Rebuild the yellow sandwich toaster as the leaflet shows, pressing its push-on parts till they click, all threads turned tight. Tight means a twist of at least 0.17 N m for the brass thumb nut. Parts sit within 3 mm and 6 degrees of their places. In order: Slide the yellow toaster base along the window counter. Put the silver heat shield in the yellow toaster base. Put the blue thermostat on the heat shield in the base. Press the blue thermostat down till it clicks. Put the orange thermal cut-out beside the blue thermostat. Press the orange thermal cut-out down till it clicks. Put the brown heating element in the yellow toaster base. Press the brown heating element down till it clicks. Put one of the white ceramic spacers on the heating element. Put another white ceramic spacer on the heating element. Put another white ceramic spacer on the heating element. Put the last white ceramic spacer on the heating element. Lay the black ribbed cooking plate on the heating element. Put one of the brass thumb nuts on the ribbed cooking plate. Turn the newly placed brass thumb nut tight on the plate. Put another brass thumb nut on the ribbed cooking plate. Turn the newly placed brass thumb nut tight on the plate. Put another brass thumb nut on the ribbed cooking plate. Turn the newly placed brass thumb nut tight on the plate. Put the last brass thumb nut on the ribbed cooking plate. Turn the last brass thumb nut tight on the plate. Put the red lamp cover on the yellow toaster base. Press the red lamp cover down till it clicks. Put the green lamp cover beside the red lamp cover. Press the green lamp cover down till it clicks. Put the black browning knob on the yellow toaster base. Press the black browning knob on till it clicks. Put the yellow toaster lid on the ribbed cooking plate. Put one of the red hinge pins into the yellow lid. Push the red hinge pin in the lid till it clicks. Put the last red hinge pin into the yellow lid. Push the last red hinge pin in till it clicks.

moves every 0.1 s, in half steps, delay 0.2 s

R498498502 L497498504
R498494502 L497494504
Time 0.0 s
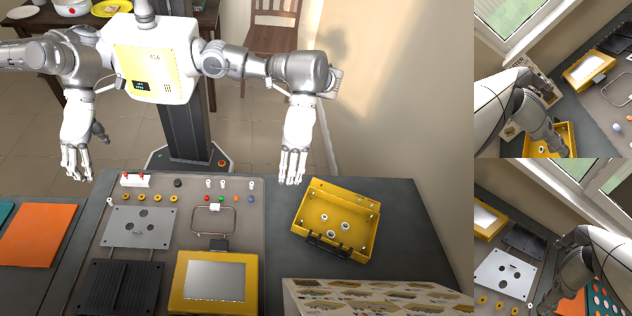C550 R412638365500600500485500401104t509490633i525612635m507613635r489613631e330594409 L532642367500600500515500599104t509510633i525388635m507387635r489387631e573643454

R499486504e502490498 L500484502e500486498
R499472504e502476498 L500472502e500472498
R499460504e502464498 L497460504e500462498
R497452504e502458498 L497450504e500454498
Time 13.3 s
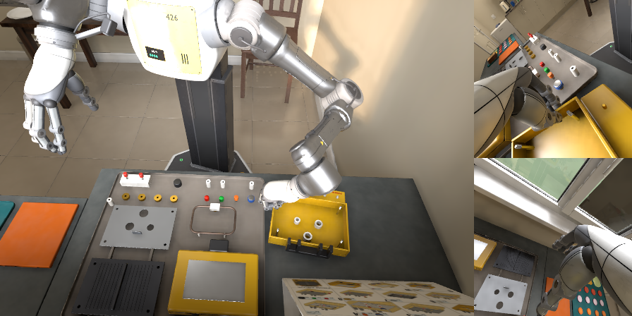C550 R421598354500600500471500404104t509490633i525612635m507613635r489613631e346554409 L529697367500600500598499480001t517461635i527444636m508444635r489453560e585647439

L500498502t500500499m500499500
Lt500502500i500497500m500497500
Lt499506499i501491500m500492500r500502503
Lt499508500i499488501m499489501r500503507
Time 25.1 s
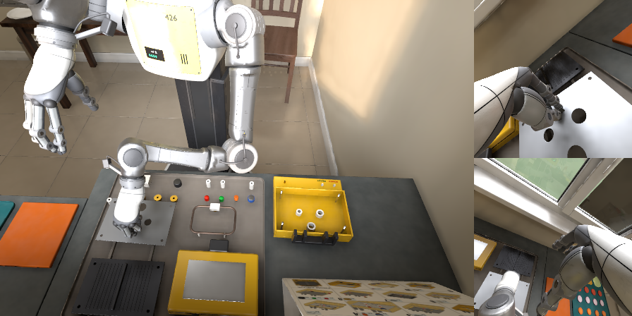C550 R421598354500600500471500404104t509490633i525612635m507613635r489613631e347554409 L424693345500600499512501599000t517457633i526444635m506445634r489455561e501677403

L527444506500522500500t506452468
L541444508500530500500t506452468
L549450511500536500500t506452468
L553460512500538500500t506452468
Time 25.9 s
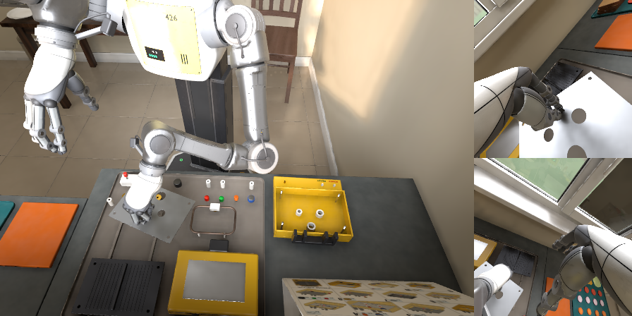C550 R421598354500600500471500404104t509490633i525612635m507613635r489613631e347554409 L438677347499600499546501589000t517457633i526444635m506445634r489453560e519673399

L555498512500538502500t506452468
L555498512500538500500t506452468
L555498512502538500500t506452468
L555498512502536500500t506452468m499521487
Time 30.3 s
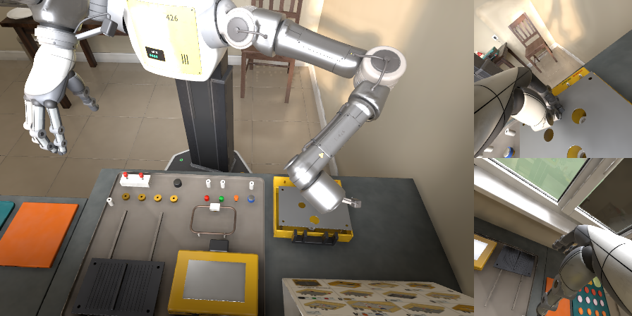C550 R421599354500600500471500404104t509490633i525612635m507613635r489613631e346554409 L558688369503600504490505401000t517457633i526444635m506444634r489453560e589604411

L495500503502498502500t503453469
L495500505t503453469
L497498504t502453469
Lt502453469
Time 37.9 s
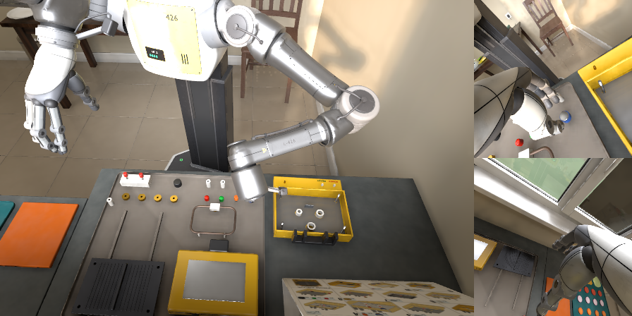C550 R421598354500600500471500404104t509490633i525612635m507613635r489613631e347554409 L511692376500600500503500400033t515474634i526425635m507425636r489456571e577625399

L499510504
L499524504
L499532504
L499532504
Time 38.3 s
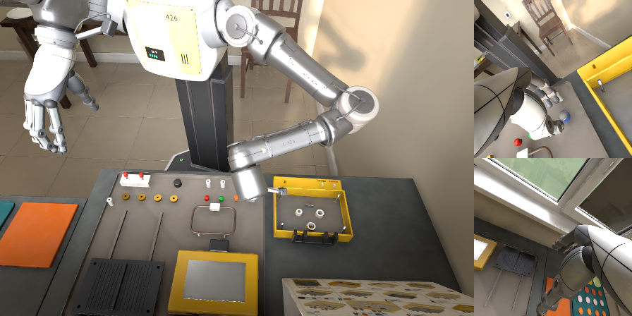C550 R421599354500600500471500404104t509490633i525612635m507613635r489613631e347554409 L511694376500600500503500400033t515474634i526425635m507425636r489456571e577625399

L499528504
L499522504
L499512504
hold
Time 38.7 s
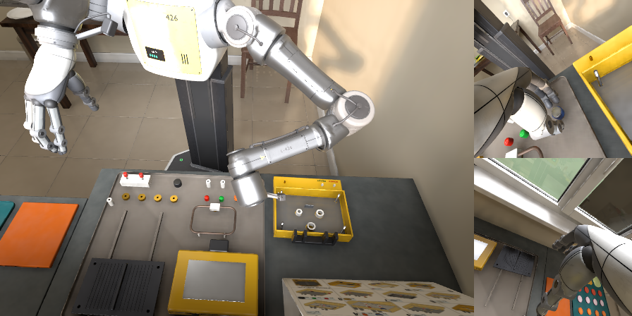C550 R421598354500600500471500404104t509490633i525612635m507613635r489613631e347554409 L511701376500600500503500400033t515474634i526425635m507425636r489456571e576629400

hold
Lt500498500i500502500m500503500
Lt501495500i500505500m500506499
hold
Lt501496500i500505500m500506500
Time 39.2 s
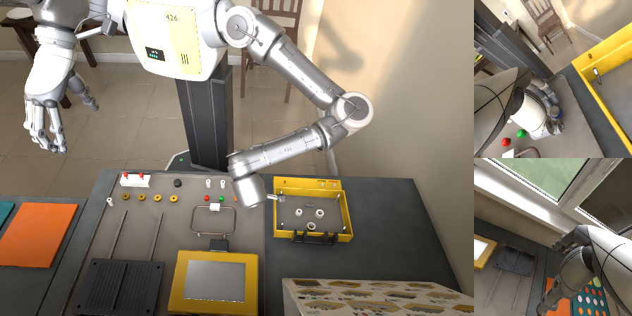C550 R421598354500600500471500404104t509490633i525612635m507613635r489613631e347554409 L511702377500600500503500400032t515473634i526425635m507426636r489456571e576630400

Lt501497500i500505500m500504500
Lt501497500i500505500m500505500
Lt500501500i500506500m500501500
Lt500498499i499502499m500501499
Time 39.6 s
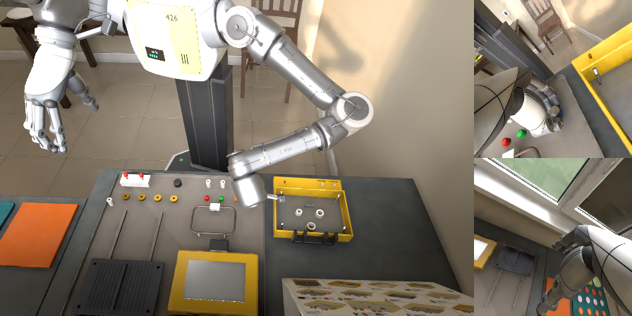C550 R421598354500600500471500404104t509490633i525612635m507613635r489613631e347554409 L511702377500600500503500400020t515468634i526432636m507433635r489456571e576630400

Lt501491498i499503499m500503499r500500499
Lt501485496i499504498m500505497r500500497
L498496502t501489498i499504499m500504499
L498482502t501491498i499505498m500505498r500500497
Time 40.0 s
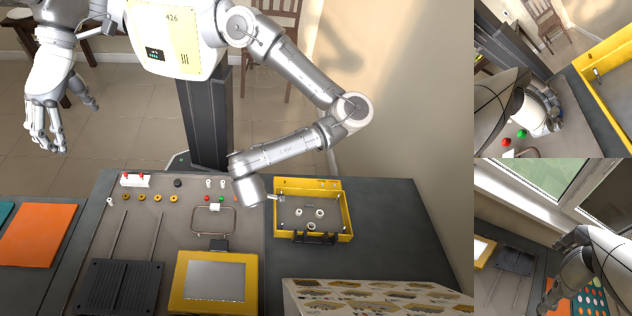C550 R421599354500600500471500404104t509490633i525612635m507613635r489613631e347554409 L512702377500600499503499400018t515469634i526434635m507434635r489456571e576630400

L500466502t501491497i499506498r500500497
L500458502t501490497r500500497
L500460502t501490497r500500497
L500474502t501489498m499505498r500499497
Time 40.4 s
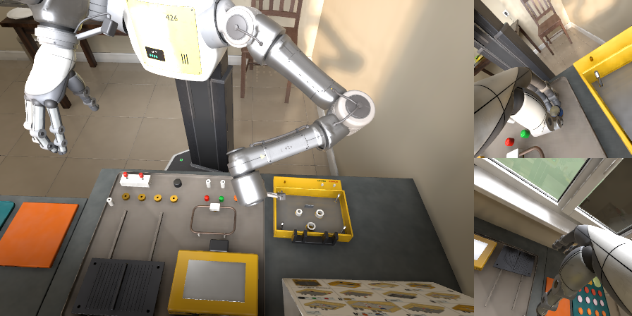C550 R421599354500600500471500404104t509490633i525612635m507613635r489613631e347554409 L511697376500600499503499400017t516467634i526434635m507435635r489456566e577627400

Lt501489498r500499497
L498498502t501489497m499506498r500499497
Lt501489497r500499498
L500494502t501488497
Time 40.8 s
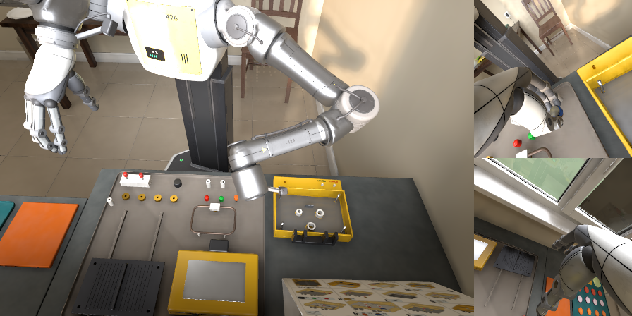C550 R421598354500600500471500404104t509490633i525612635m507613635r489613631e347554409 L512693376500600499503499400017t516467634i526434635m506435635r489455562e577625399

L506476501t501488497i498507498r500498499
L514454498t501488496
L542438492t501487496
L569436486t500487496
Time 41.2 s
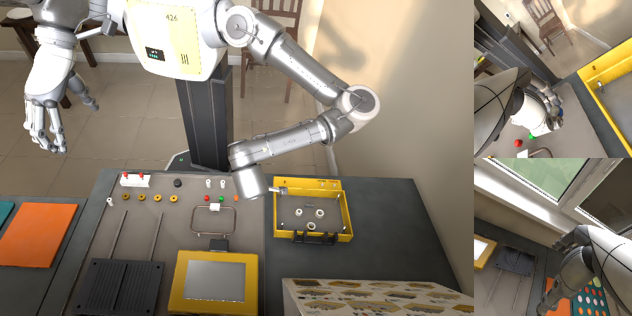C550 R421599354500600500471500404104t509490633i525612635m507613635r489613631e347554409 L512691376500600499503499400016t516467634i526434635m506435635r489454561e578624399

L592454482t500487496m500506497
L602474479t500487496
L607490476t500487496
L609496474t500487497i499508498
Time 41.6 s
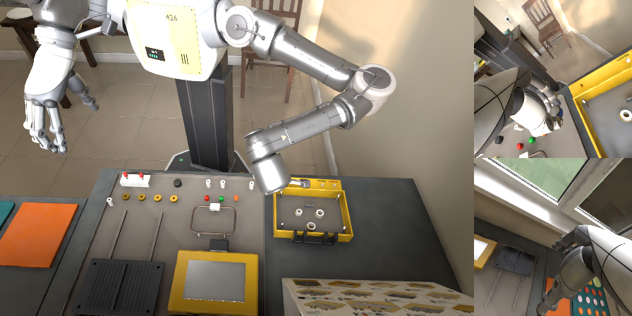C550 R421598354500600500471500404104t509490633i525612635m507613635r489613631e347554409 L526680373500600499503499400016t516467634i525434635m506435635r489453560e585610404

L607506476t500487497e511472518
L605516477t500487497e506484511
L594540480t500487496
L577560485t500486496
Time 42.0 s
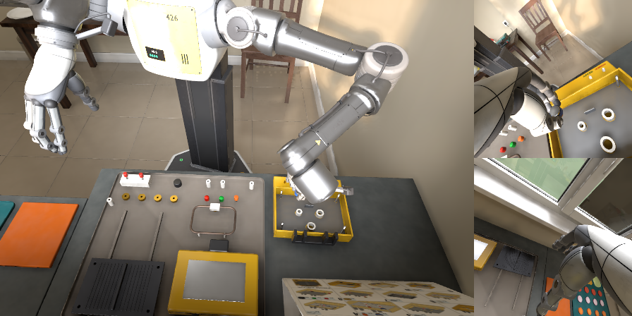C550 R421598354500600500471500404104t509490633i525612635m507613635r489613631e347554409 L549679367499600500503500400016t516467634i526434636m506435635r489453560e589601410

L546566493t500486496
L518558499t499487496
L502534500t499487496
Lt499487496
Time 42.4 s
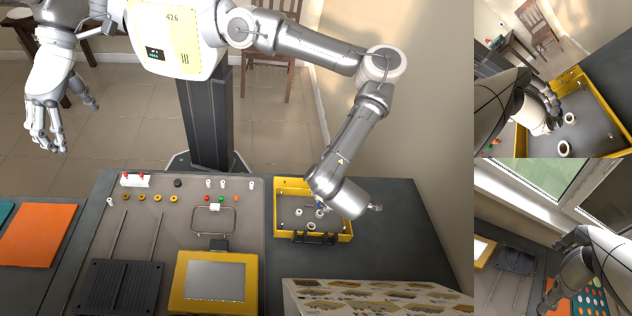C550 R421599354500600500471500404104t509490633i525612635m507613635r489613631e346554409 L565690363499600500503500400016t516467634i526434636m506435635r489453560e590605411

L497498504t499487496m500505498
Lt499487496
Lt499487496
L500502502t499487496
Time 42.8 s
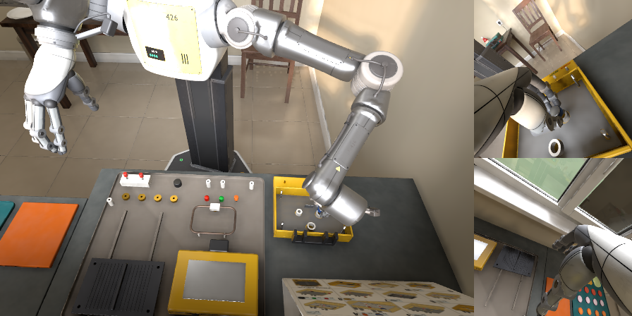C550 R421598354500600500471500404104t509490633i525612635m507613635r489613631e346554409 L566695363500600500503500400016t516467634i526434636m506435635r489453560e589608411

L497504504t499487496
L497502504t499487496
L500502502t499487496
L500502502t499487496
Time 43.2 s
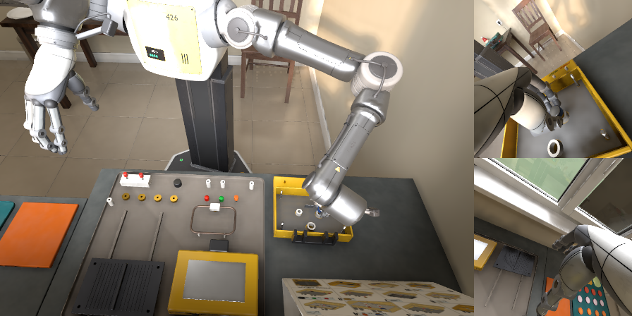C550 R421599354500600500471500404104t509490633i525612635m507613635r489613631e346554409 L566695363500600500503500400016t516467634i526434636m506435635r489453560e589608411

L498504502t498487496
L498504502t498487496
L500504502t498487496
Lt498487496
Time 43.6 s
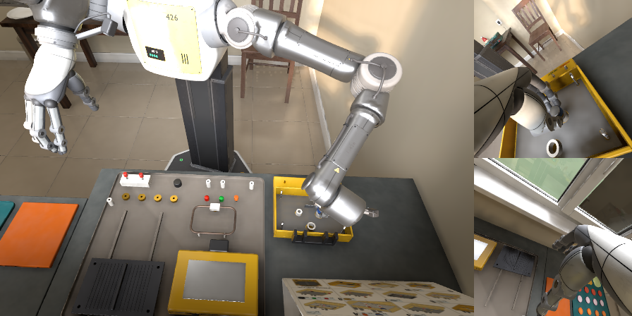C550 R421598354500600500471500404104t509490633i525612635m507613635r489613631e346554409 L566697363500600500503500400016t516467634i526434636m506435635r489453560e589609411

Lt498487496
Lt498487496
Lt498487496
L497498504t498487496
L497504504t498487496
L500508502t498490497i499506498m500504499
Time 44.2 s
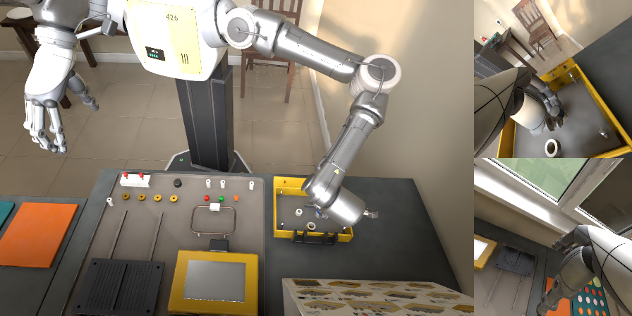C550 R421598354500600500471500404104t509490633i525612635m507613635r489613631e346554409 L566697363500600499503499400016t516467634i526434636m506435635r489453560e589610411

L500506502t499497499i500502499m500501499
Lt500501500i500499500m500499500
hold
Li500499500m500499500
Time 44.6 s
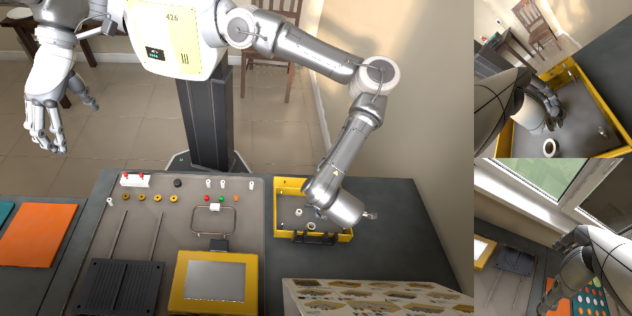C550 R421598354500600500471500404104t509490633i525612635m507613635r489613631e346554409 L566699363500600500503500400017t516468634i526434635m506435635r489453560e588611411

Lt500501500i500499500m500499500
Lt500503500i500497500m500497500
Lt499505500i500493500m500493500r500501503
Li500495500r500503506
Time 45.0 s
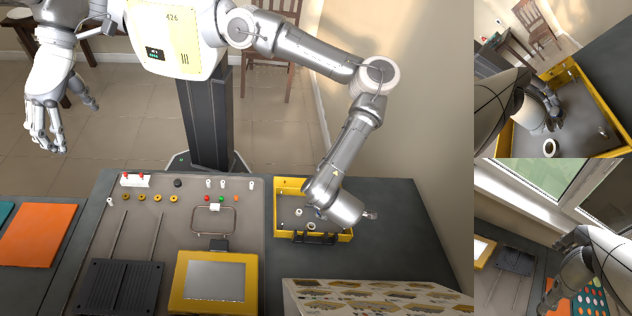C550 R421599354500600500471500404104t509490633i525612635m507613635r489613631e346554409 L566699363500600500503500400021t515470634i526431636m506433635r489453560e588611411

Lt500501500m501494501r500503507
L498496502r500502507
L498488502m501497501
L500478502r500500503
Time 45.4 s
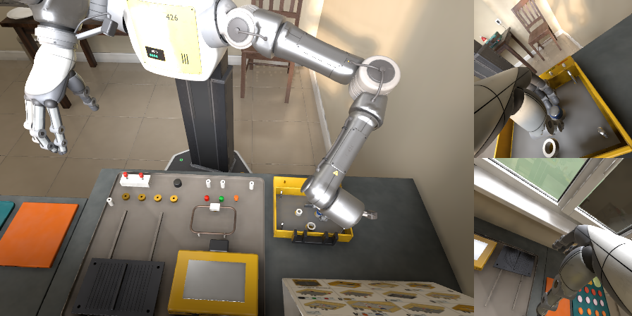C550 R421598354500600500471500404104t509490633i525612635m507613635r489613631e346554409 L566699363500600500503500400030t515473634i526426636m507427635r489456567e588611411

L500474502
L500476502502500498500m500501500r500500501
L500484502
L500492502500500500500
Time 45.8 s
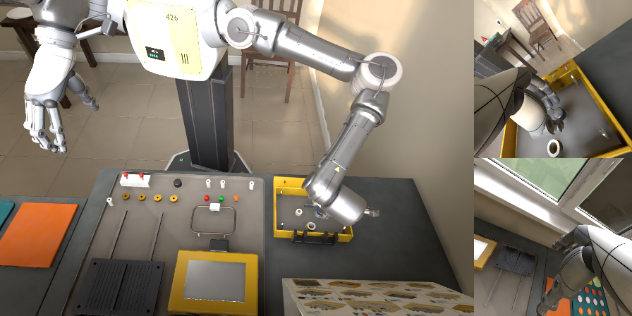C550 R421598354500600500471500404104t509490633i525612635m507613635r489613631e346554409 L566695363500600500503500400031t515472634i526426636m507425636r489456571e589608411

hold
Lt500499500i500503500m499502500
Lt501496500i500506500m499506500
Li500506500
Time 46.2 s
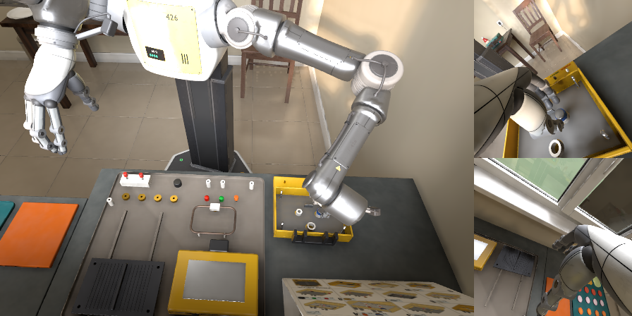C550 R421599354500600500471500404104t509490633i525612635m507613635r489613631e346554409 L566694363500600500503500400030t515472634i526427636m507426636r489457571e589607411

Lt501496501i499506500m500506500
Lt501497501i499506500m500506500
Lt501496500i500506500m500505500
Lt501494500i500506500m500506500
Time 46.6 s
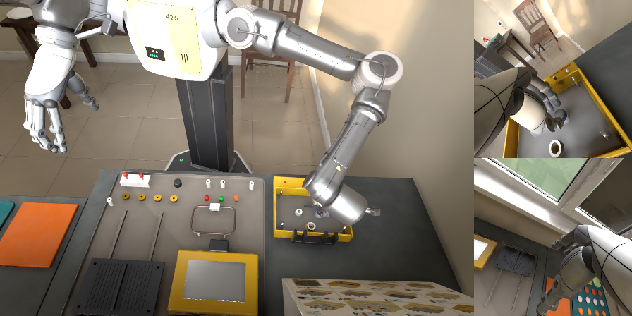C550 R421599354500600500471500404104t509490633i525612635m507613635r489613631e346554409 L566694363500600500503500400017t516468635i525435636m506434636r489457571e589607411

Lt501494500i500506500m500506500
Lt501495500i500507500m500506500
Lt501494500m500506500
L500500502t501494500i500503499
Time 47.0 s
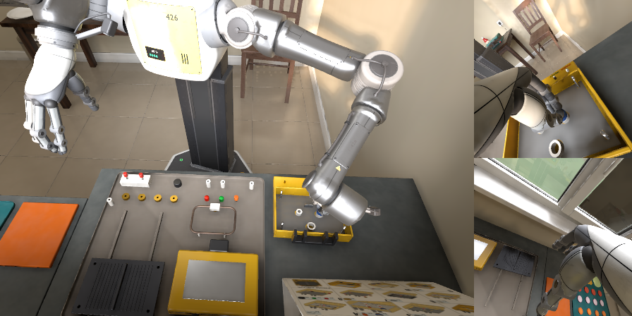C550 R421598354500600500471500404104t509490633i525612635m507613635r489613631e346554409 L566694363500600500503500400003t517461635i526442636m506442636r489457571e589607411

L500510502t501495500
L499520504t500497499i500501499m500502499
L499526504t500496499r500500499
L498534502t501493498i500500499m500501500
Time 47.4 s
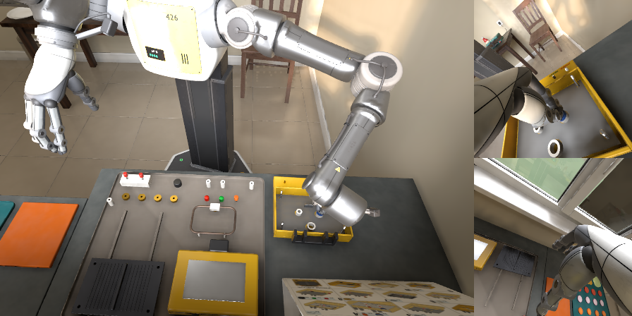C550 R421598354500600500471500404104t509490633i525612635m507613635r489613631e346554409 L566695363500600500503500400000t517458635i525448635m506447635r489457571e589609411

L498534500t501487496i499502499m500503499r500500497
Lt501489496i499501499m500502499r500500497
Lt502483494i499505498m500506498r500500497
Lt502483494i498507497r500500497
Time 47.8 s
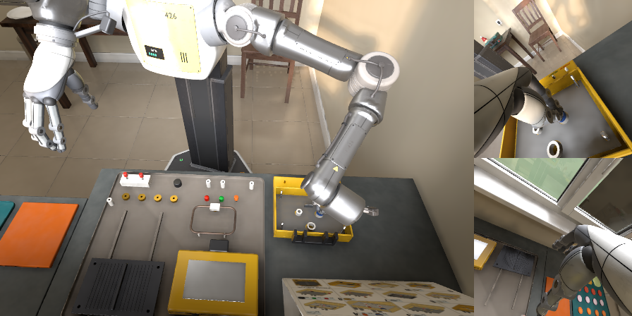C550 R420598355500600500471500404104t509490633i525612635m507613635r489613631e347554409 L566695364502600500503500400000t517458635i525449635m506449634r489456568e588610411

L498530500t502484494m499504498r500500497
L498510500t502484495i498506498r500500497
L490486500t502485495r500499497
L471450508t501486495m500502499r500499497
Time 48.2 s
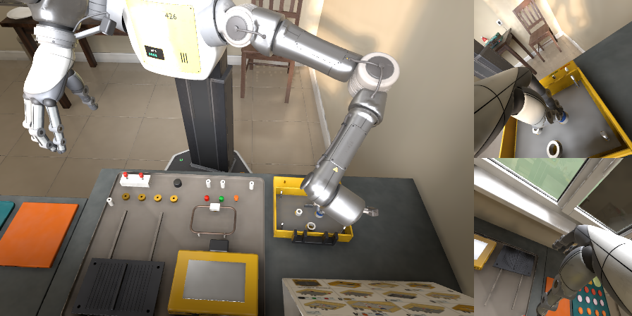C550 R420599354500600500471500404104t509490633i525612635m507613635r489613631e347554409 L566695363502600500503500400000t517458635i525449634m506451633r489456565e588610410

L448420520t501492497i500499500m501498500
L429422540t500497498i500495501m501494501r500500501
L417442552t499506500i502488501m501486502r500501506
L414466560t498512500i501485500m500483502r500502507
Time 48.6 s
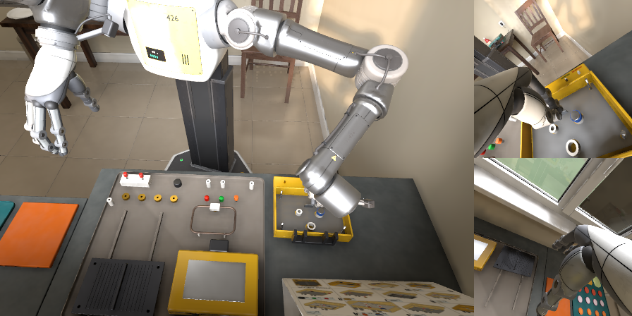C550 R421599354500600500471500404104t509490633i525612635m507613635r489613631e347554409 L559685365501600500503500400000t517457634i525448635m506448634r489455562e590603411

L413484564t498512500i500487499m500486501r500501506
L411494565i500490500r500500504
L406496559i500495500
L397498537e479548464
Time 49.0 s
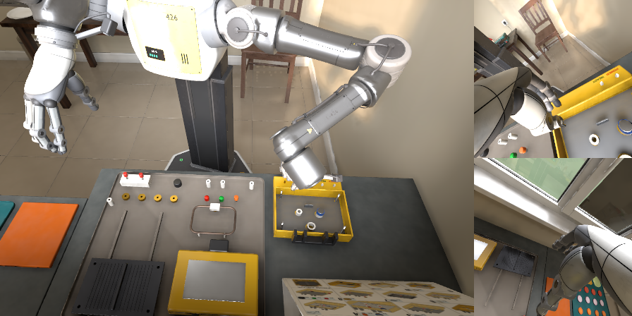C550 R421598354500600500471500404104t509490633i525612635m507613635r489613631e347554409 L541679378501600499503499400020t516468634i526433635m507431635r489457569e591598413

L393500512
L398504478
L406512455
L411530462
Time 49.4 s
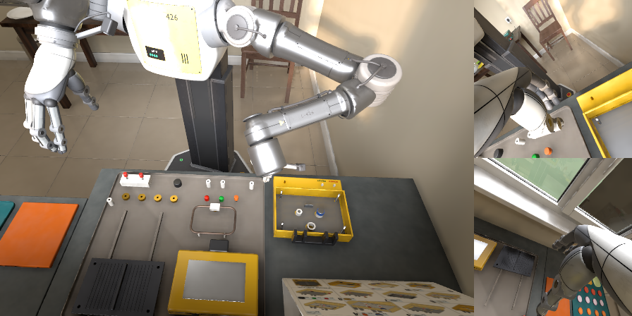C550 R421598354500600500471500404104t509490633i525612635m507613635r489613631e347554409 L517679382501600500503500400024t515469634i526429635m507429635r489457571e583612402

L418548481
L442554497
L469548505
L489528506
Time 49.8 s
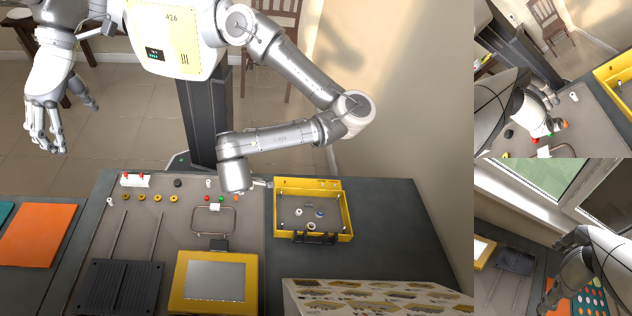C550 R421599354500600500471500404104t509490633i525612635m507613635r489613631e347554409 L501687377501600501503501400024t515469634i526429635m507429635r489457571e573624394

hold
hold
L500498502500502500500
hold
hold
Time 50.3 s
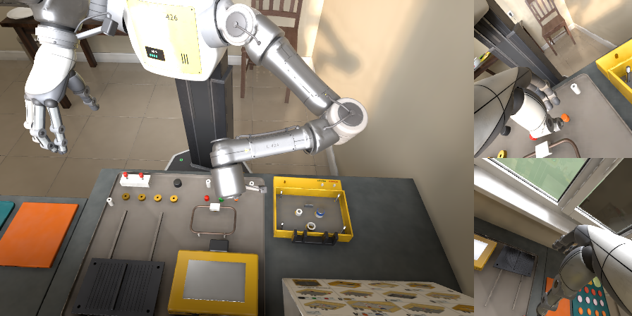C550 R421598354500600500471500404104t509490633i525612635m507613635r489613631e347554409 L499692377501600500503500400024t515469634i526429635m507429635r489457571e570630393

L500518502
L500538502498498502500
L500546502
L500538502
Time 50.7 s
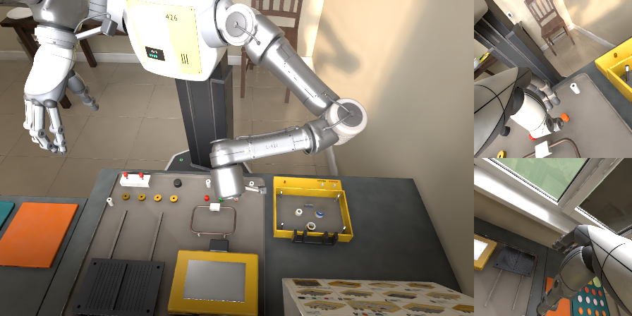C550 R421598354500600500471500404104t509490633i525612635m507613635r489613631e347554409 L499695377500600500502500400024t515469634i526429635m507429635r489457571e569632394

L498522502
hold
hold
Lt500499500i500501500m500502500
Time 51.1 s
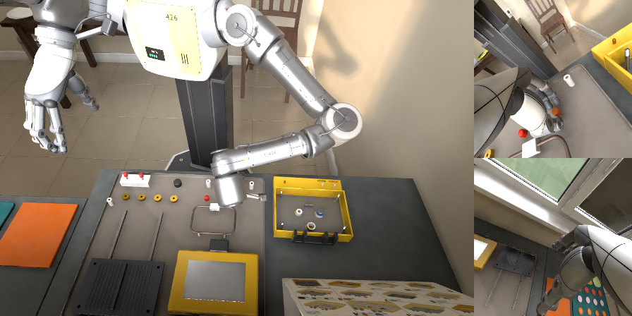C550 R421598354500600500471500404104t509490633i525612635m507613635r489613631e347554409 L499702377500600500503500400024t515469634i526429635m507429635r489457571e568635395

Lt501496500i500504500m500505500
Lm500505500
Lt501496500i500505500m500505500
Lt500497500i500505500m500505500
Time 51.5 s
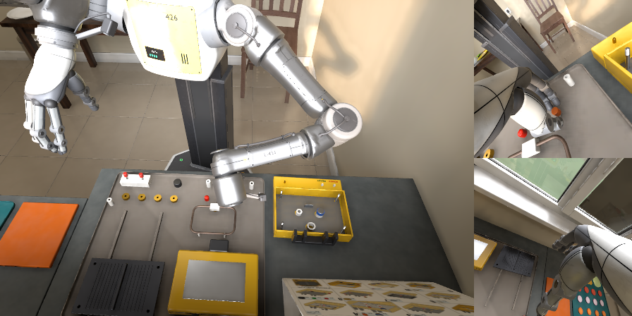C550 R421598354500600500471500404104t509490633i525612635m507613635r489613631e347554409 L499702377500600500503500400017t516466634i526433635m507434635r489457571e568635395

Lt500497500i500505500m500505500
Lt500497501i500505500m500505500
Lt500497501i500505500m500505500
Lt500499500i499501500m500501500
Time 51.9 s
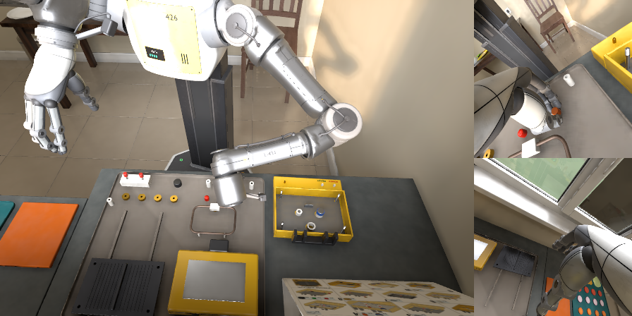C550 R421598354500600500471500404104t509490633i525612635m507613635r489613631e347554409 L499702377500600500503500400010t516464634i526437635m507439636r489457571e568635395

Lt501494498i499502499m500502499r500500499
Lt501489496i499503498m500503497r500500497
Lt501488496i499505498m500505497
L500496502t501490496r500500497
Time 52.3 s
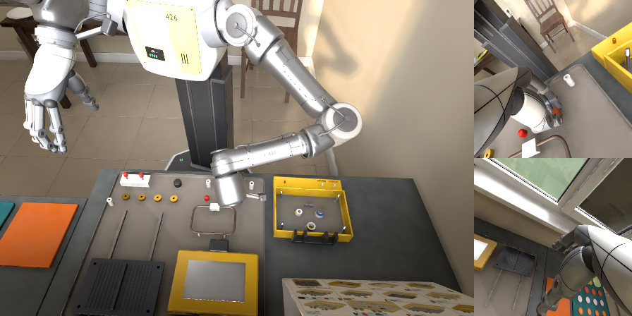C550 R421598354500600500471500404104t509490633i525612635m507613635r489613631e347554409 L499702377500600500503500400008t516463635i526438636m507440636r489457571e568635395

L499480504t501489497i498508498m499507498r500500497
L499466504t501489497r500500497
L498458502t501489497r500500497
L498460502t501488496m500505497r500499497
